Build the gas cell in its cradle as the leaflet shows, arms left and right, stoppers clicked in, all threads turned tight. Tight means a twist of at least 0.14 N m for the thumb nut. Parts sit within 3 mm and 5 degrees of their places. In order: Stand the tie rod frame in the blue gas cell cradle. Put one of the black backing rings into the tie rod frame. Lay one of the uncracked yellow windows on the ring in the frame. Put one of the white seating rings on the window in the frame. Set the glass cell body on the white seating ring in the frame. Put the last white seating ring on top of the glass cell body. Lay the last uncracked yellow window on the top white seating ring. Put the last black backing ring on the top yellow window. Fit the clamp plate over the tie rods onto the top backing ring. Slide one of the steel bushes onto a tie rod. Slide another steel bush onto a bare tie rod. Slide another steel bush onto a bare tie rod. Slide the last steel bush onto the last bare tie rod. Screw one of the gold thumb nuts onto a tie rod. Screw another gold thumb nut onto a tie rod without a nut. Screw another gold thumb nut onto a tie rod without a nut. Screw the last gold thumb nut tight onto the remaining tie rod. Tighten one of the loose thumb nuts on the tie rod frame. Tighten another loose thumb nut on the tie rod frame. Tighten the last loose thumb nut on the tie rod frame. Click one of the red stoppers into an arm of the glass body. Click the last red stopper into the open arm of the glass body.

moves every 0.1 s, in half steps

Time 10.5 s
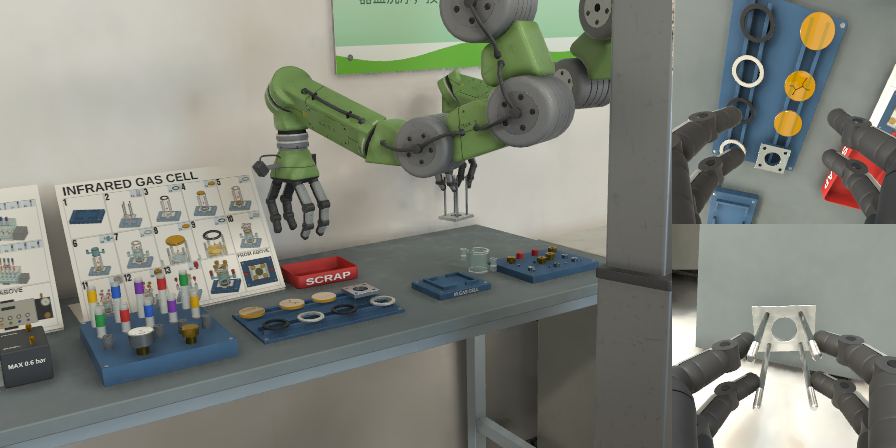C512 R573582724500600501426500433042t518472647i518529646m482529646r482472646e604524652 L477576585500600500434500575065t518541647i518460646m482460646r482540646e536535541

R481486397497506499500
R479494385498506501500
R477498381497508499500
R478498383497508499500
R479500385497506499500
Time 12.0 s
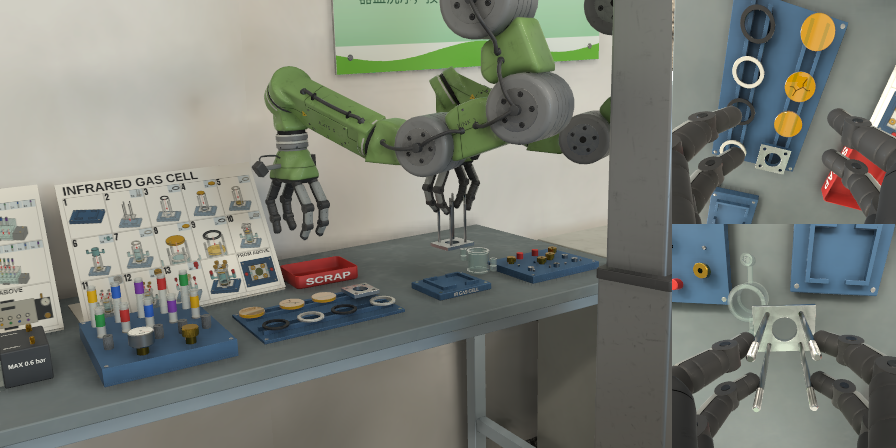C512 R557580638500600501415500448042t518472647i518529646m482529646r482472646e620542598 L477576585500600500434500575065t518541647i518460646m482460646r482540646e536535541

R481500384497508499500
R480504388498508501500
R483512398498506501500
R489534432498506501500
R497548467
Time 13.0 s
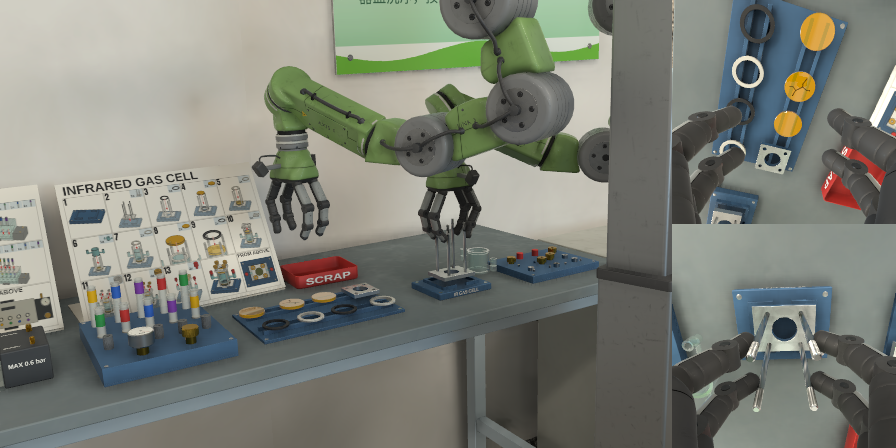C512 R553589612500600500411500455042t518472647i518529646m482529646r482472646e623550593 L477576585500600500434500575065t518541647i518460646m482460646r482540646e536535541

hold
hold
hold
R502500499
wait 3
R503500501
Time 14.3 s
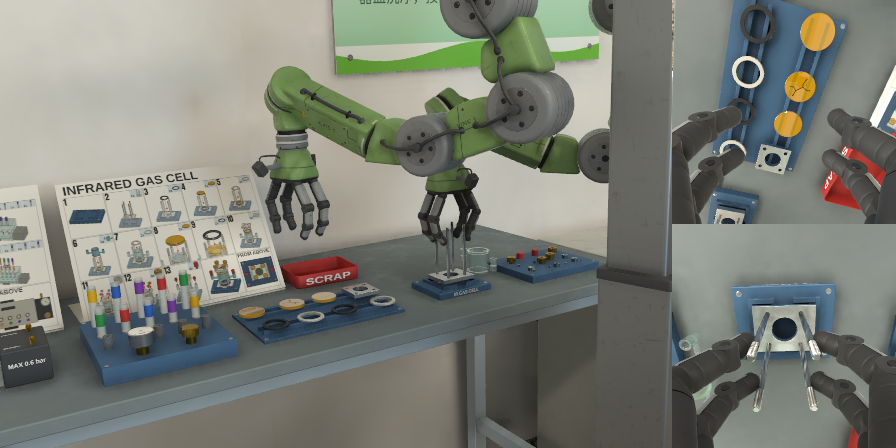C512 R552591613500600500411500455042t518472647i518529646m482529646r482472647e624550593 L476576585500600500434500575065t518541647i518460646m482460646r482540646e536535541

R504510499e504504499
R502508499
R502504499
R502502499
hold
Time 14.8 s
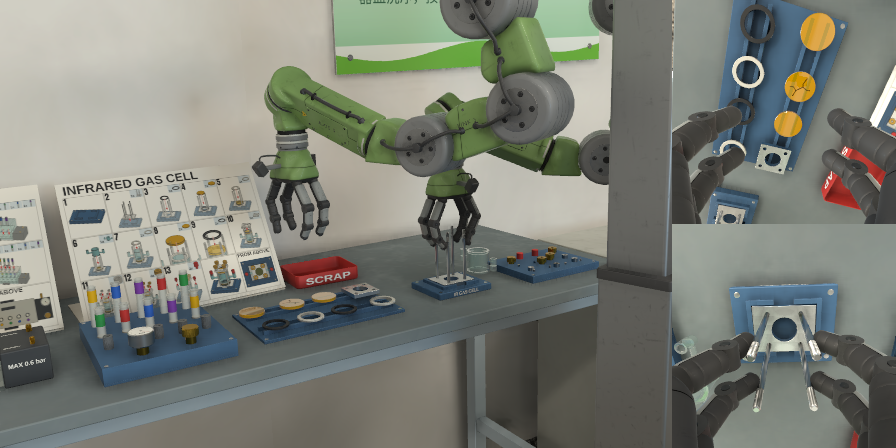C512 R553593613500600500411500455042t518472647i518529646m482529646r482472646e624551593 L477576585500600500434500575065t518541647i518460646m482460646r482540646e536535541

Ri500491498r500510497
hold
Rt500505499i500494499m500493498r500507498
R502498499500498500500t500501500i500499500m500498500r500501500
Rt500499500i500501500m500501500r500499500
Rt500498500i500501500m500501500r500498500
R502498499t500498500i500502500m500502500r500498500
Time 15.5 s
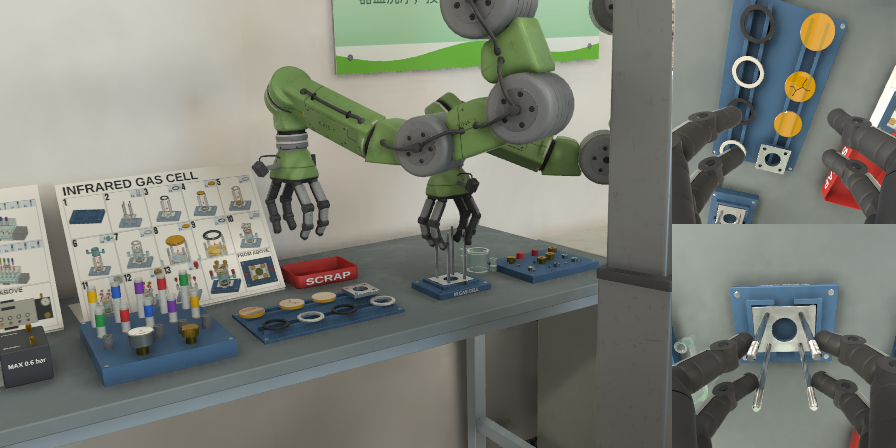C512 R553593613500600500411500454045t518470647i518531647m482531647r482470646e624551593 L477576585500600500434500575065t518541647i518460646m482460646r482540646e536535541

R502494499t500498500i500502500m500503500r500498500
R502482499t500493500i500506500m500507500r500493500
R502458499t500490500i500509500m500509500r500490500
R506436504500496500500
R517432517500482500500
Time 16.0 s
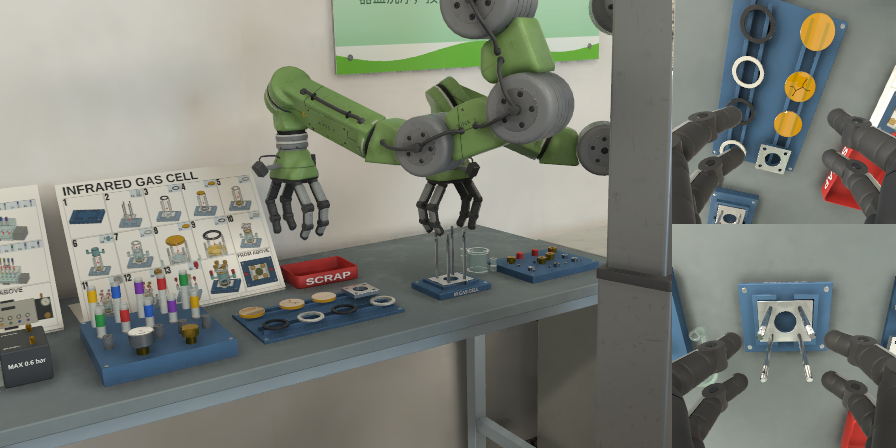C512 R553583614500600500412500452064t518460647i518539647m482539647r482460646e623547594 L476576585500600500434500575065t518541647i518460646m482460646r482540646e536535541

R531442534500460500500
R550462557500434500500
R562480576502416499500
R568488586502408499500
R567488582502410499500e511482496
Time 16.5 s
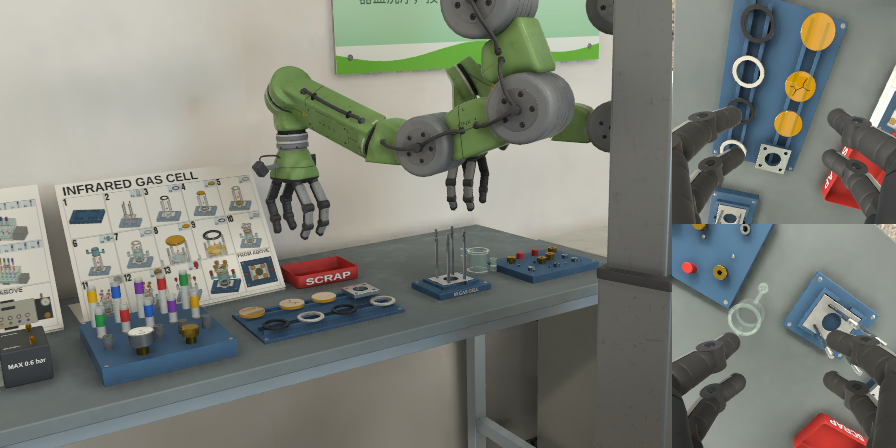C512 R567575631499600500460499408065t518459647i518540647m482540647r482459646e629536592 L477576585500600500434500575065t518541647i518460646m482460646r482540646e536535541

R559490571502422499500e502496499
R544494552502440499500e499500503
R524496527501466497500
hold
R502500499
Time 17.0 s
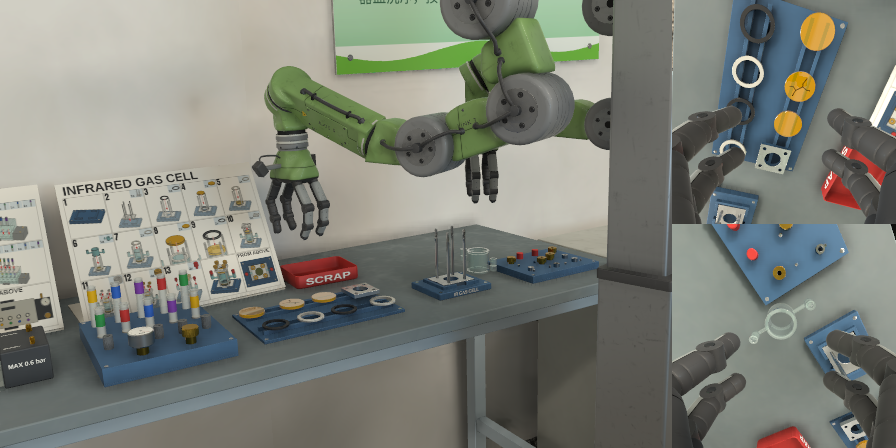C512 R574574640500600499495499400065t518459647i518540647m482540647r482459646e629535592 L477576585500600500434500575065t518541647i518460646m482460646r482540646e536535541

hold
B498501498
B490504489
B476510474
B462517458
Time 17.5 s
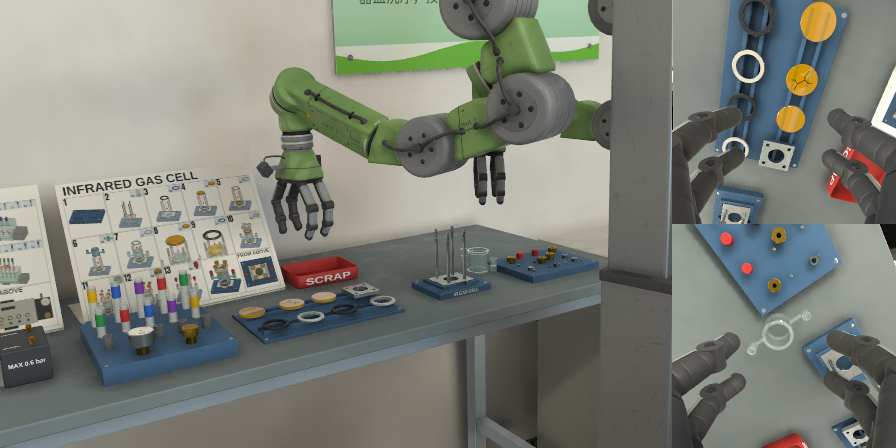C512 R580575637501600499490499401065t518459647i518540647m482540647r482459646e632535587 L480577586501600499437501578065t518541647i518460646m482460646r482540646e538535539

L508494487501500502500 B452522448
R507492483503500501500 B447524444
B448523445
B456520453
B469514465
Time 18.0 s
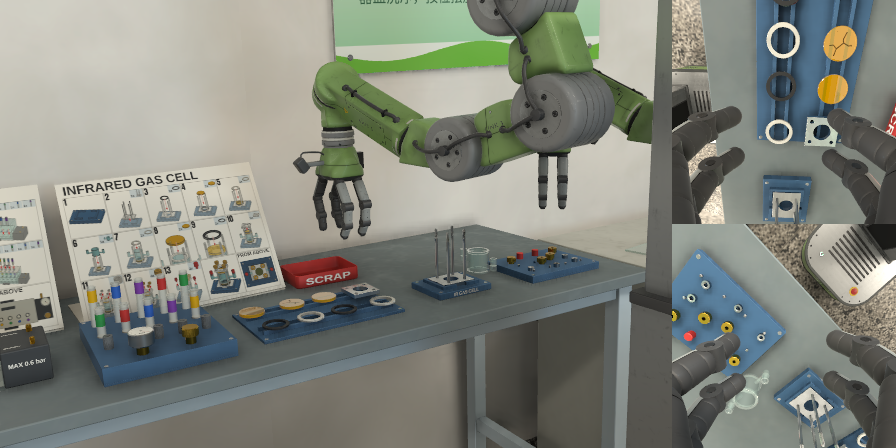C512 R606573610500600501472501404065t518459647i518540647m482540647r482459646e647535555 L498575579499600500453499588065t518541647i518460646m482460646r482540646e545535525

R493506515 B484507481
hold
L500502513
hold
hold
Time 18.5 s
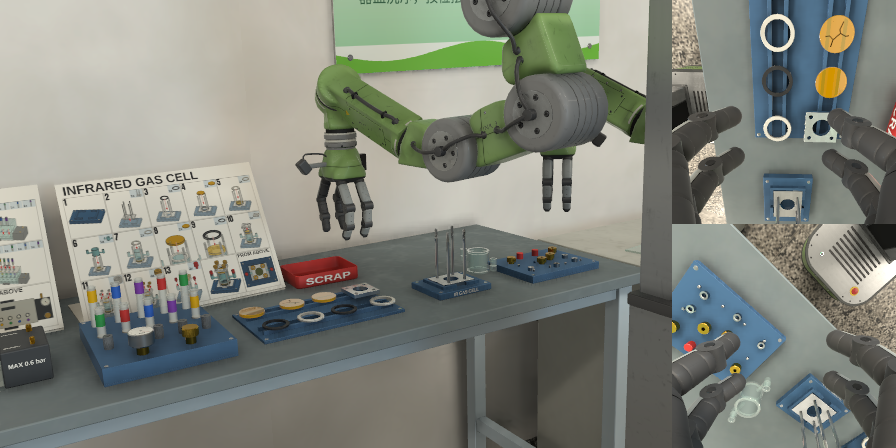C512 R607575611500600500470500405065t518459647i518540647m482540647r482459646e649535550 L499576582500600499454501589065t518541647i518460646m482460646r482540646e546535523

hold
hold
hold
hold
hold
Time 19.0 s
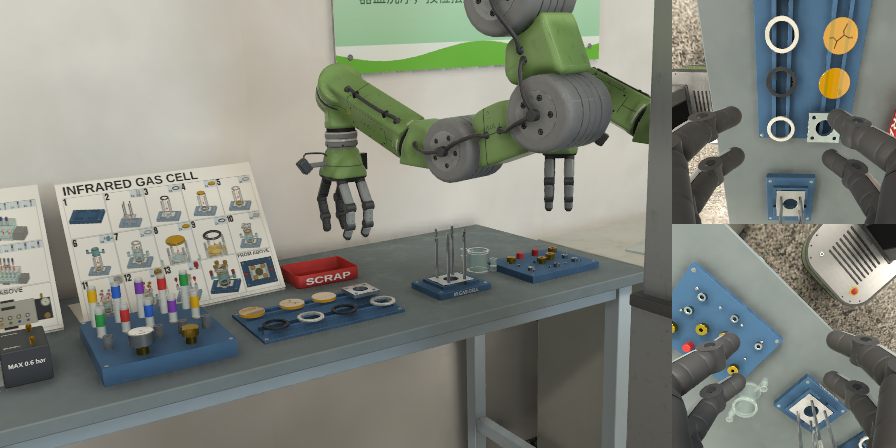C512 R607574610500600500470500405065t518459647i518540647m482540647r482459646e649535550 L499576580500600500454500589065t518541647i518460646m482460646r482540646e546535523

hold
L501518496
L499542490
L493568487
L492582488
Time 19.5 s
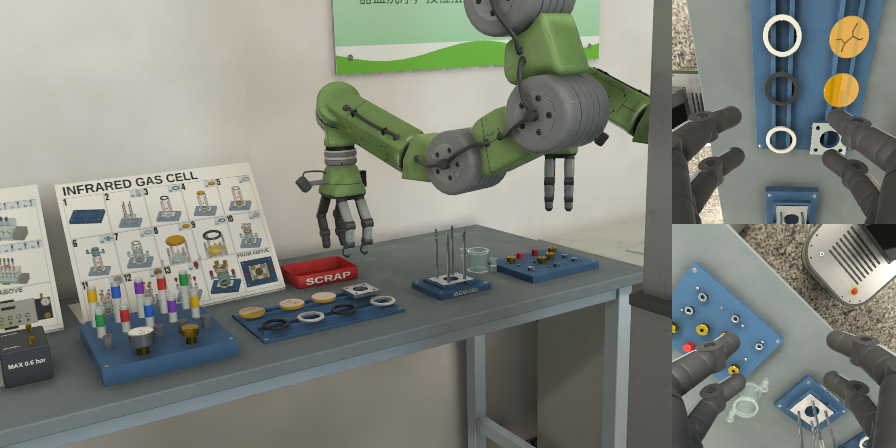C512 R607574610500600500470500405065t518459647i518540647m482540647r482459646e649535549 L498586579500600499454501589065t518541647i518460646m482460646r482540646e546540522

L490592491
L492590490
L495576491
L497556491
L498530494
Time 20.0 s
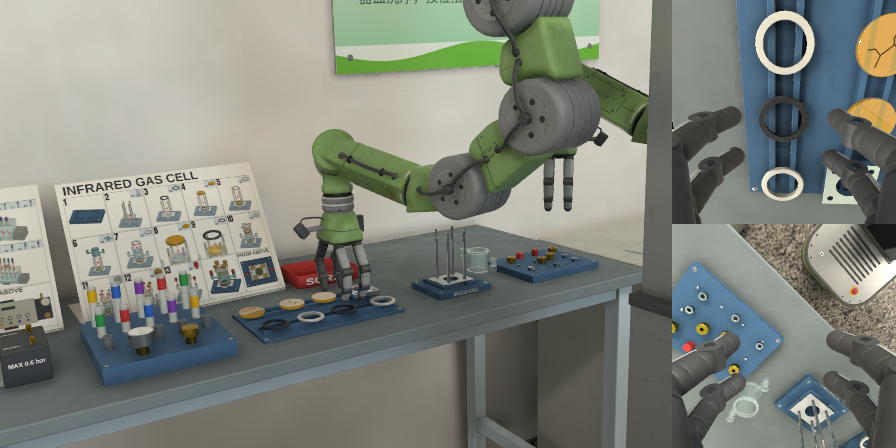C512 R607574610500600500470500405065t518459647i518540647m482540647r482459646e649535549 L496606577500600499454501589065t518541647i518460646m482460646r482540646e547549520

hold
hold
hold
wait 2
L501498497
L503498497
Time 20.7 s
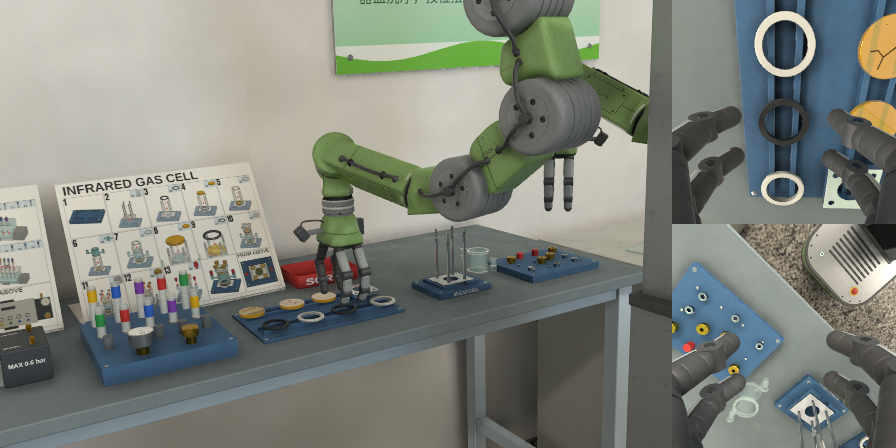C512 R607574610500600500470500405065t518459647i518540647m482540647r482459646e649535550 L496606577500600500454500589065t518541647i518460646m482460646r482540646e547549520

hold
L501498497
hold
hold
L502514499t500495499i500505500m500505500r500495500
L502528499502500499500
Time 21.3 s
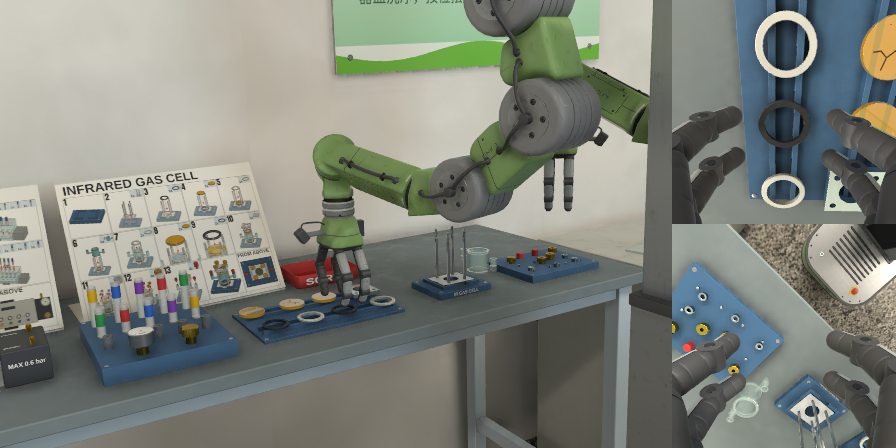C512 R607574610500600500470500405065t518459647i518540647m482540647r482459646e649535550 L496608577500600500454500589061t518538646i518461646m482461646r482539646e547549520

L504536499t500495500i500505500m500505500r500495500
L502532499t500495500i500505500m500505500r500495500
L502522499i500505500m500505500r500495500
L500510500t500495500i500505500m500505500r500495500
L502504499t500496500i500505500m500505500r500495500
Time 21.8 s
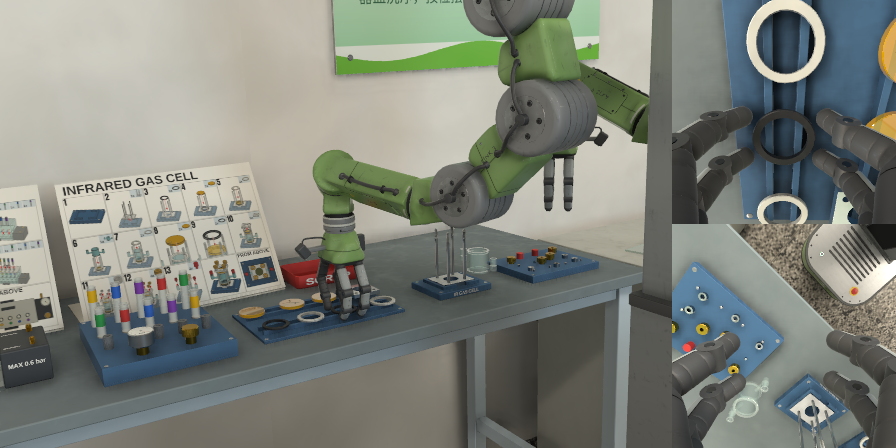C512 R607574610500600500470500405065t518459647i518540647m482540647r482459646e649535549 L496614577500600500454500589047t518531646i518468646m482468646r482532646e547552519

Lt500496500i500505500m500505500r500495500
Lt500496500i500505500m500505500r500495500
Lt500496500i500505500m500505500r500495500
Lt500496500i500505500m500505500r500495500
Lt500496500i500505500m500505500r500495500
Lt500501500i500501500m500501500r500499500
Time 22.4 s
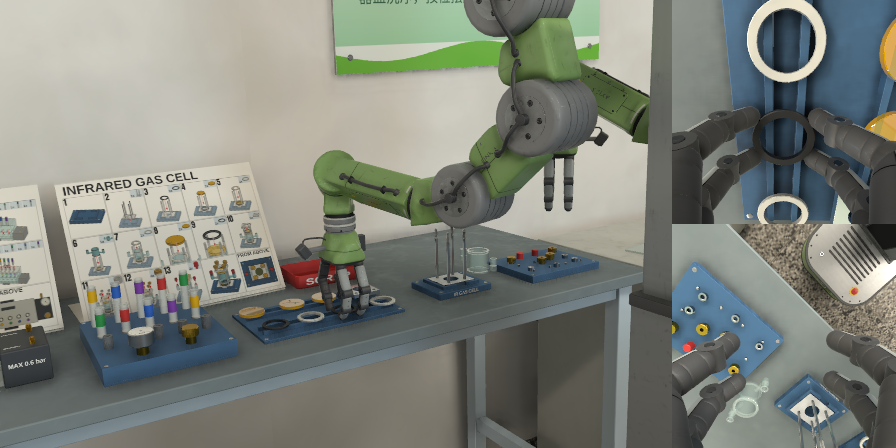C512 R607574610500600500470500405065t518459647i518540647m482540647r482459646e649535550 L496614577500600500454500589036t518526647i518474647m482475647r482525647e547552519

Lt500496499i500506498m500507498r500494498
Lt500492497i500513496m500513496r500487496
Lt500488497i500517495m500517495r500483495
L499496498t500489497r500484495
L502484499i500515496
L507466502500498500500
L529450515500488500500
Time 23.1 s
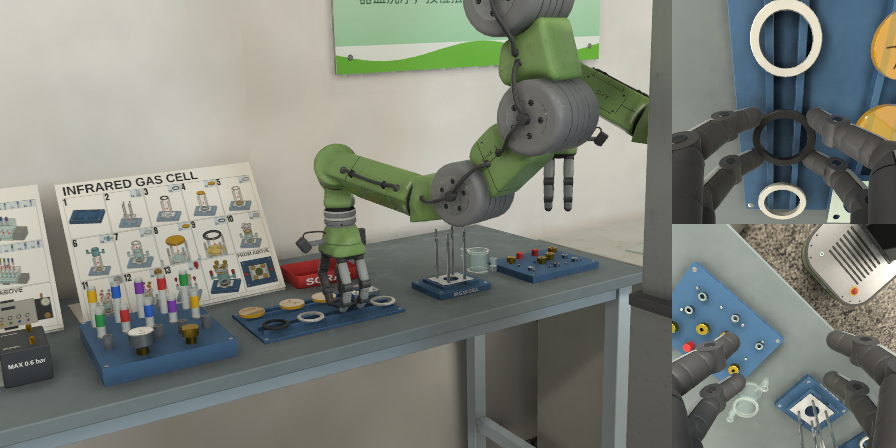C512 R607574610500600500470500405065t518459647i518540647m482540647r482459646e649535549 L497610578500600501453500588032t519524646i518476646m482477646r482523646e548551519

L551438531500478500500
L570434543500470500500
L578434547499468498500
L580436548499466498500
L579436549499466498500
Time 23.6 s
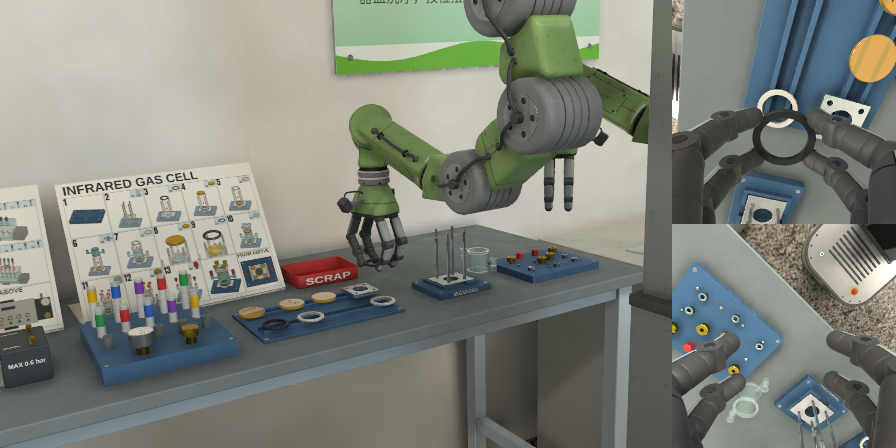C512 R607574610500600500470500405065t518459647i518540647m482540647r482459646e649535550 L515593589500600500431499572032t519524646i518476646m482477646r482523646e551547522

L579436549499466498500
L579440549499466498500
L584456551499466498500
L589474556499468498500
L594488556500468500500e521490541
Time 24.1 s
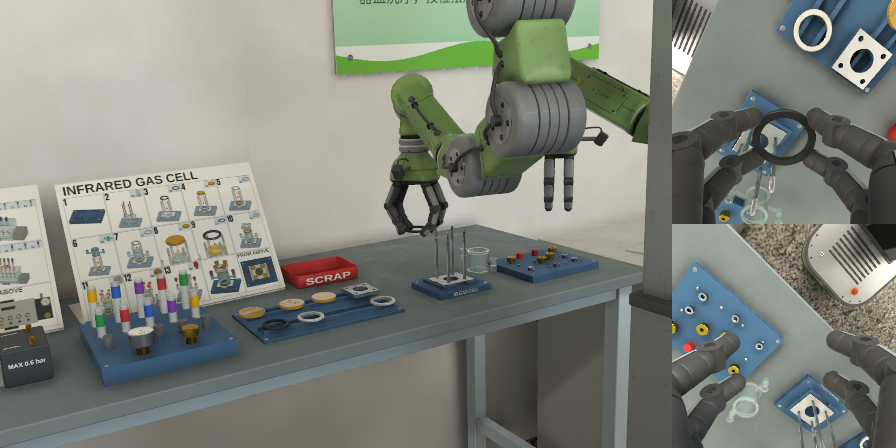C512 R607574610500600500470500405065t518459647i518540647m482540647r482459646e649535550 L537582603500600500413500549032t519524646i518476646m482477646r482523646e554543531

L591496555502468499500e522490539
L580500548502472499500
L564502537501476497500
L536500519501486497500
L513500506
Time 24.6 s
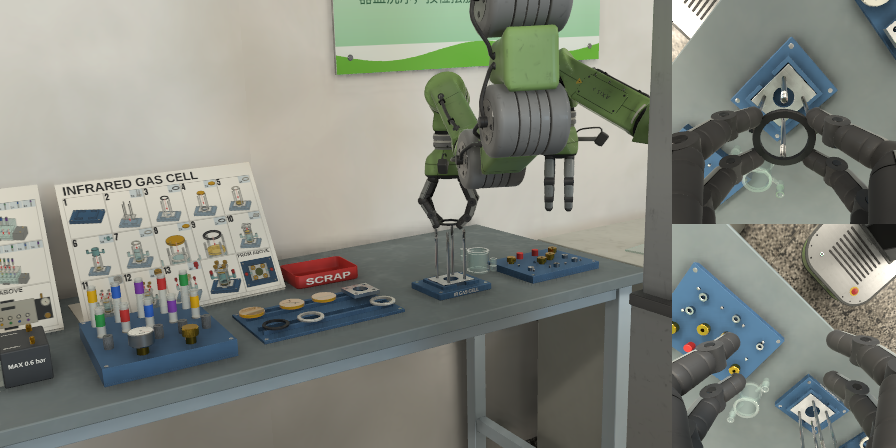C512 R607574610500600500470500405065t518459647i518540647m482540647r482459646e649535549 L553583613500600500405500530032t519524646i518476646m482477646r482523646e558542539

hold
hold
hold
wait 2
L499500496
hold
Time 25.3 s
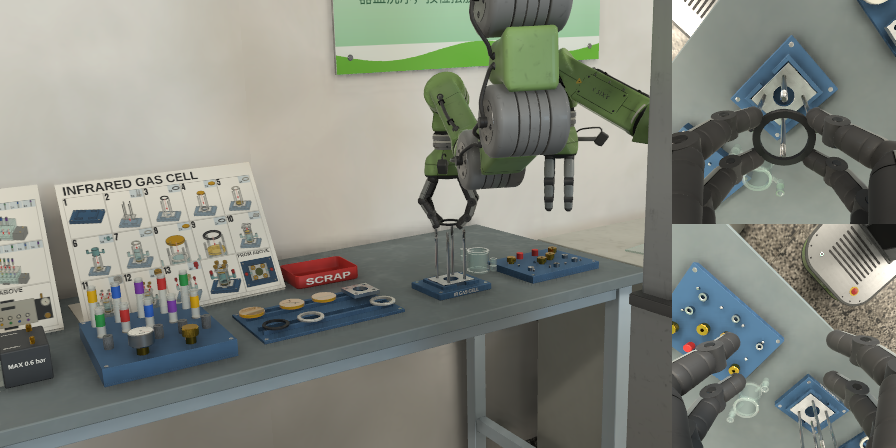C512 R607574610500600500470500405065t518459647i518540647m482540647r482459646e649535549 L552583613500600500405500531032t519524646i518476646m482477646r482523646e558542539

hold
L499498498
hold
L502502499
L502506499
L503510497501498502500
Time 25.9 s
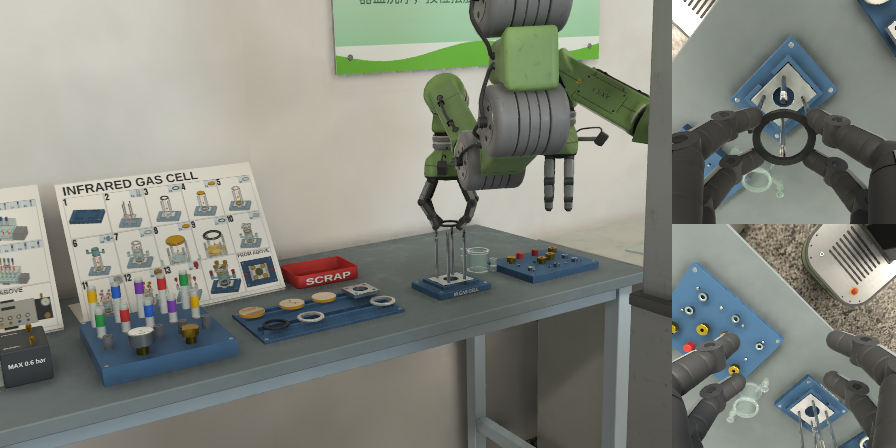C512 R607574610500600500470500405065t518459647i518540647m482540647r482459646e649535549 L552583613500600500405500531032t519524646i518476646m482477646r482523646e558542539

L501514497
L501526497
L501540497
L501560497
L499574498
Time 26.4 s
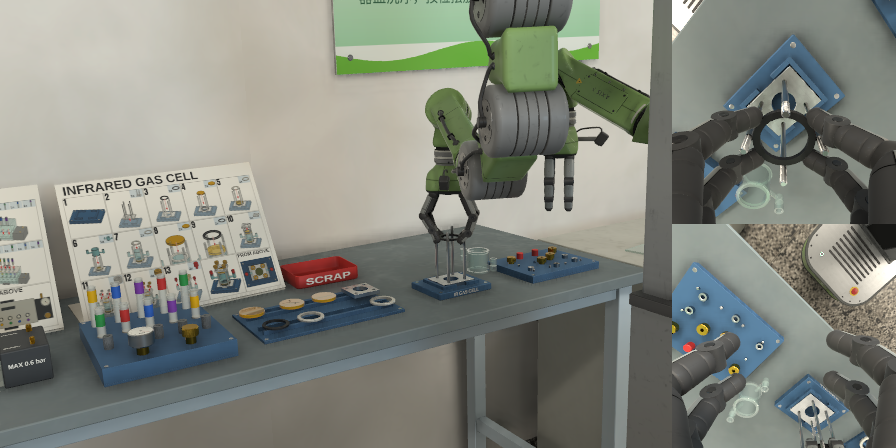C512 R607574610500600500470500405065t518459647i518540647m482540647r482459646e649535549 L552592613499600500405499530032t519524646i518476646m482477646r482523646e559547538

L499576498
L499570498
L501554497502500499500
L501532497
L501514497
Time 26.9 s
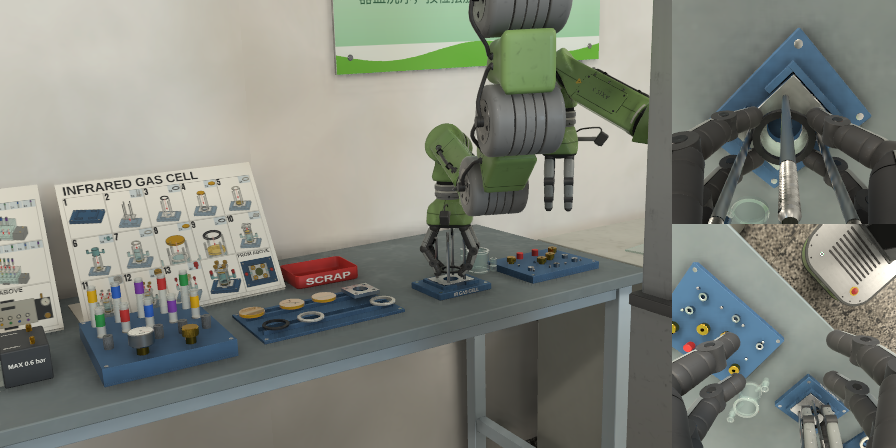C512 R607574610500600500470500405065t518459647i518540647m482540647r482459646e649535549 L553608613500600500405500530032t519524646i518476646m482477646r482523646e559552537

L499504498
hold
Li501515496m501514496r501484495
hold
Lt500495499i501508498m501507498r501492498
L501500497t500501500i500501500m500501500r500500501
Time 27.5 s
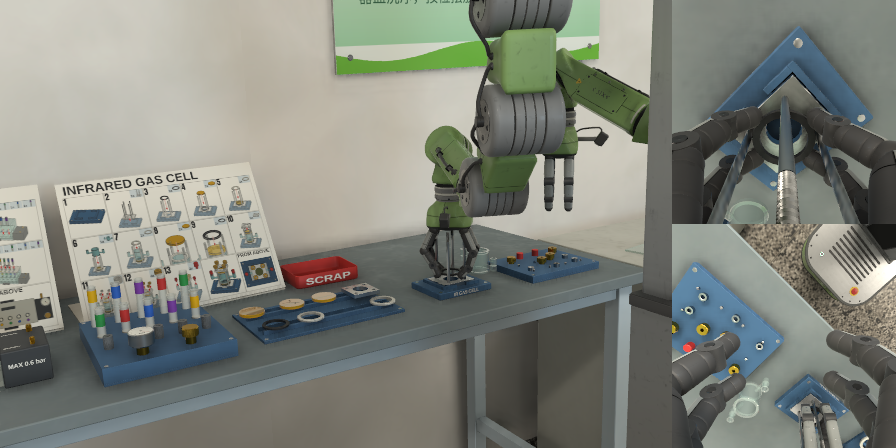C512 R607574610500600500470500405065t518459647i518540647m482540647r482459646e649535549 L552609613500600500405500530033t519524646i518476646m482476646r482524646e559552536

Li500499500m500499500r500501500
Lt500501500i500498500m500499500r500501500
L499498498t500501500i500498500m500498500r500501499
L499494498t500503500i500498500m500498500r500502500
L499474498t500510500i500491500m500490500r500510500
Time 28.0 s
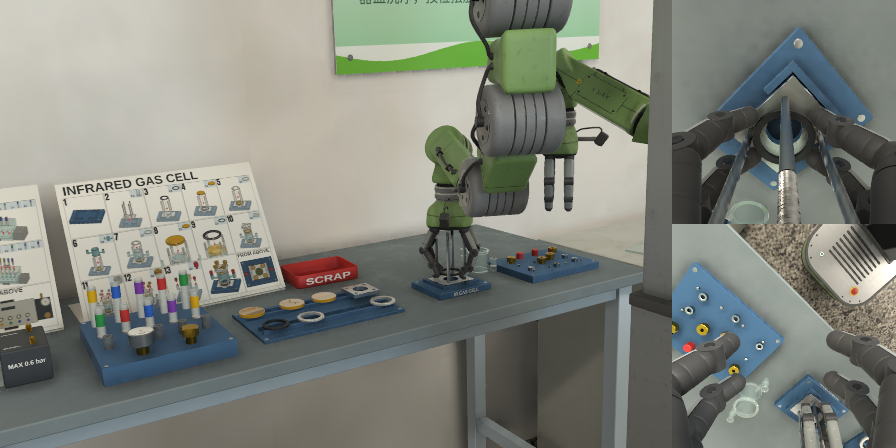C512 R607574610500600500470500405065t518459647i518540647m482540647r482459646e649535549 L552608613500600500405500530040t519528646i518472647m482473646r482527646e559552536

L499446498t500514500i500486500m500486500r500514500
L499422498i500488500
L501408497
L499400498t499502500
L497402497
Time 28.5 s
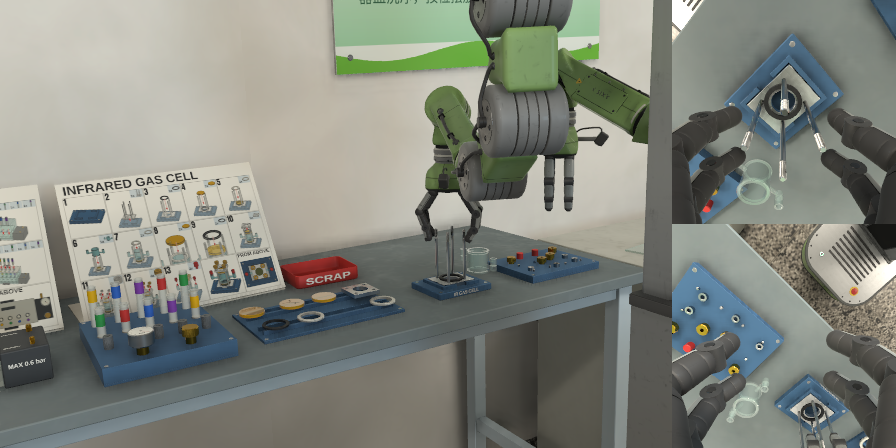C512 R607574610500600500470500405065t518459647i518540647m482540647r482459646e649535549 L552587613500600501405499530065t519541646i518460647m482460646r482540646e559546538

L476424493498508501500m500499500r500501500
L443460484498518501500
L413488475497526499500
L397504472497532499500
L393512472500534500500
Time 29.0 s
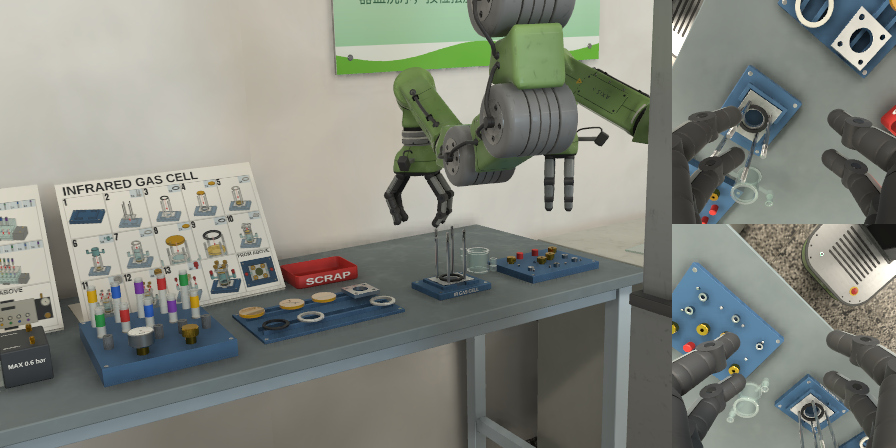C512 R607574610500600500470500405065t518459647i518540647m482540647r482459646e649535550 L534580609501600500413501549065t518541647i518460647m482460646r482540646e553540537

L395524471501534502500
L402534473501534502500
L407546475501532502500
L409554475501532502500
Re498502501 L409558475501534502500e469500496
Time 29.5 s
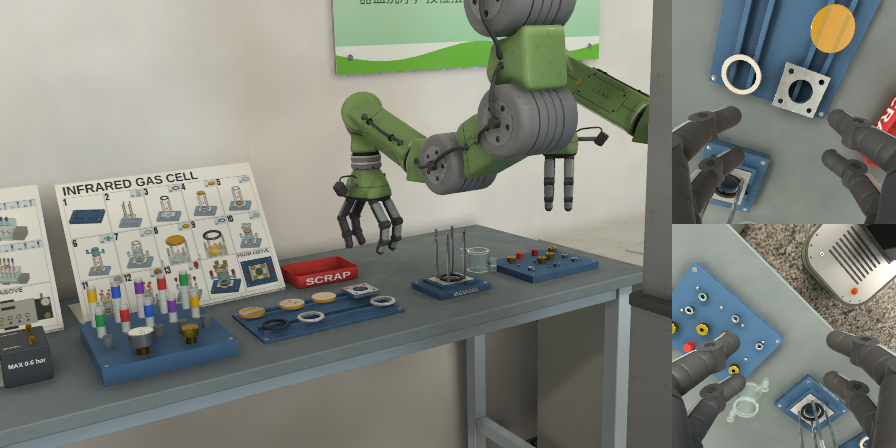C512 R607574610500600500470500405065t518459647i518540647m482540647r482459646e649535549 L509591602501600500431500572065t518541647i518460647m482460646r482540646e545542535

L409558475501534502500e466500499
L409556477501534502500
L416552478501530502500
L428542481503526503500
L450530486503518503500
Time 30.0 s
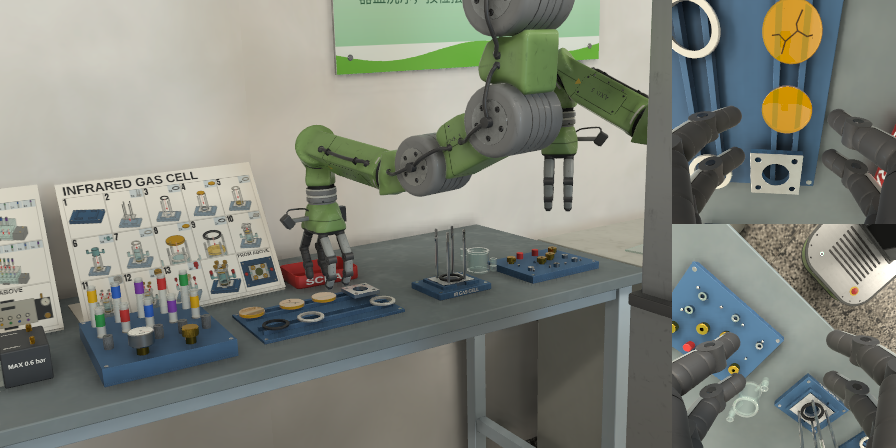C512 R607574610500600500470500405065t518459647i518540647m482540647r482459646e649536550 L487605596501600500453500588065t518541647i518459647m482460646r482540646e536542536

L478514493
hold
hold
hold
hold
